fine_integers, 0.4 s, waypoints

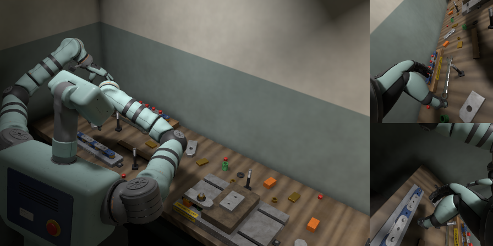R 449 201 119, 2 2 -100, 34 94 3, 51, tips 13 7 105, 18 70 105, 3 71 106. L 614 294 173, 0 -1 -100, -57 82 -1, 69, tips 12 1 104, 18 -81 105, 3 -80 105. Base. Camera -497 -643 942, 75 37 -55, 46 -89 4
44860,20064,11940,5366,30749,352,5135,1296,681,10452,1791,7029,10539,316,7124,10559,61363,29442,17290,9297,-29998,107,6932,1240,149,10420,1804,-8051,10547,296,-8033,10537,0,0,0

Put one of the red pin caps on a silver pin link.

47177,8286,12401,9376,29881,390,2959,1275,1599,10457,1790,5884,10546,317,5870,10564,61415,29335,17275,9296,-29996,81,6981,1246,138,10423,1801,-8071,10543,300,-8054,10538,-9,1,2
